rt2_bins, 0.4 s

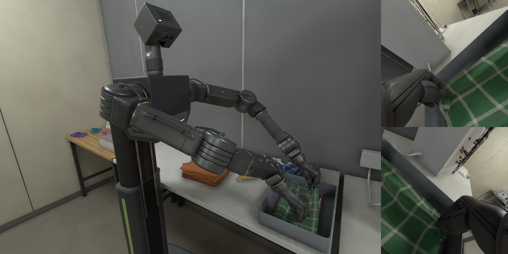R 572 63 58, 9 3 -100, 98 -18 8, 0, tips 15 34 105, 19 43 106, 5 40 105, -10 38 102, -23 40 92. L 628 284 56, 8 -2 -100, -97 21 -8, 0, tips 13 -42 104, 18 -48 107, 3 -37 105, -11 -38 102, -23 -40 91. Base. Camera 514 -581 547, -46 85 -25, 88 47 -6

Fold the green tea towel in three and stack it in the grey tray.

0 128 128 127 128 128 128 255 128 128 128 128 128 128 128 128 128 128 128 128 128 128 128 129 128 127 128 128 128 255 128 128 128 128 128 128 128 128 128 128 128 128 128 128 128 128 128 128
